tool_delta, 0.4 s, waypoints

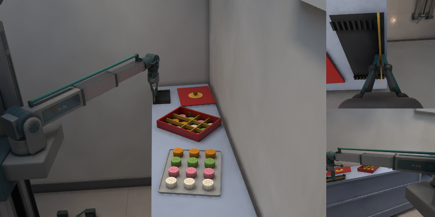R -110 908 2092, 0 100 0, -100 0 -1, 3. Base. Camera 938, -3 44 90, 100 6 0

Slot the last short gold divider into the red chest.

R501500489500500500497 B500500500
